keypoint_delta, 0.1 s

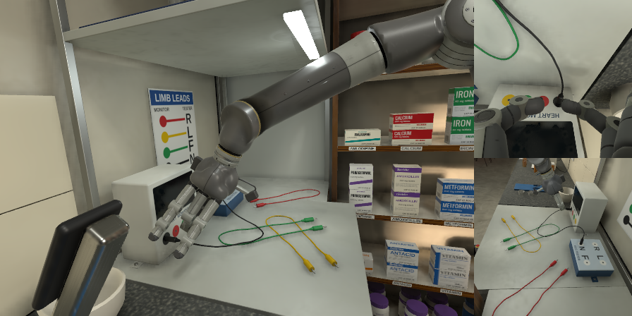R -121 265 576, -49 86 10, -29 -5 -96, 25, tips 0 -25 158, 30 124 158, 0 23 160, -30 125 157. Base. Camera 352, -1 19 98, 100 6 0

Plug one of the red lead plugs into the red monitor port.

R530489538500501498500500488t500500500i500501499m500500500r500500500 B500500500
